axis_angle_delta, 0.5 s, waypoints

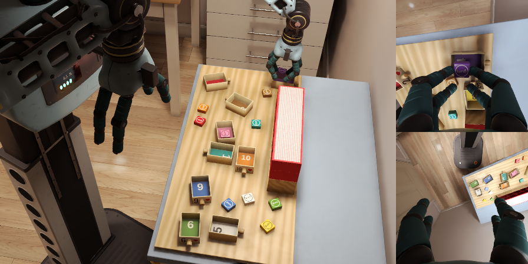R 338 -92 1312, 0 0 -100, 0 100 0, 112, tips 19 -66 131, 19 66 131, -19 66 131, -19 -66 131. L 329 612 877, -9 -3 -100, 96 26 -9, 25, tips 19 20 131, 19 -21 131, -19 -17 131, -19 17 131. Base. Camera 718 -492 1873, -36 56 -74, 85 53 -1

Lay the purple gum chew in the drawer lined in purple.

right position: -0.3 -0.1 0.1
left position: 0.8 0.2 0.1; rotation: 0.15 0.03 0.99 2.4; gripper: 1.1; thumb: 0.0 -0.1 -0.1; index: 0.0 0.3 -0.1; middle: 0.0 0.0 0.0; ring: 0.0 0.0 0.0
base: 0.0 0.0 0.0
